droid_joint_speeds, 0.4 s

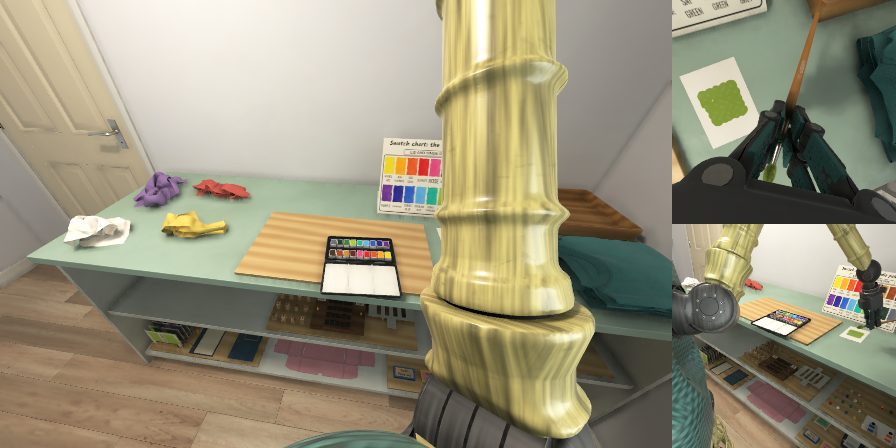R joints 151 19 -75 120 55 -23 143, 255 -831 109, 4 -34 -94, -99 -11 0, 9. Torso joints 527. Base. Head -40 36. Camera 117 -57 571, 62 -52 -59, -64 -77 0

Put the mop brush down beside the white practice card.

[-0.08, 0.21, -0.08, -0.25, -0.36, -0.53, -0.13, 1.00, 0.000, 0.000, 0.000, 0.000, 0.00, 0.00]
